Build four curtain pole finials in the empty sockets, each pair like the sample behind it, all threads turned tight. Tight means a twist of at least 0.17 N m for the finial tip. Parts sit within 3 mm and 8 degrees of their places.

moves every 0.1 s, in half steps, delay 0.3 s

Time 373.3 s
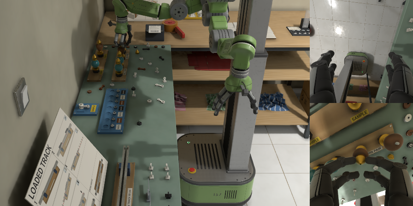C533 R455728738500600501559499580018t519482630i518516630m482512628r482488628e531673734 L577700542500600500400500493126t518574647i518426647m482426647r482574647e571664615

R484500498500624500500t500506498i500489496m500495499r500504499
R484502502500624500500t500507497i500489495m500496499r500504499
R484502506500624500500r500502499
R486502510500624500500t500506497i500491496m500501500r500499500
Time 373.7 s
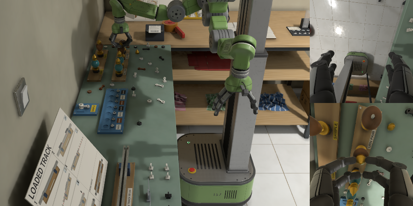C533 R452728736501600500600499504017t519483630i518516631m482508627r482492627e527675734 L577701542500600500400500493126t518574647i518426647m482426647r482574647e571664615

R488502514500624500500t499504498i500493497m500502501r500498501
R490502516500624500500t499503499i500494498m500504502r500497502
R494502520500626500500i500495498m500504502r500496502
R498500520500626502500t500502499
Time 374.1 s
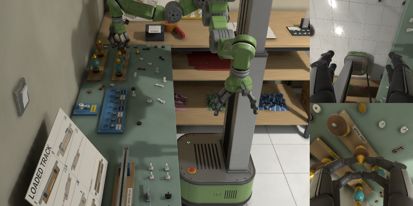C533 R448728738501600500565499424017t519483630i518516631m482508627r482492627e524677735 L577701542500600500400500493126t518574647i518426647m482426647r482574647e571664615

R502502520500624502500i500496499m500502501
R506502520500624500500
R510502520500624500500t500504499i500494498m500499500r500501500
R514500518500624500500t500505498i500493497m500497498r500503499
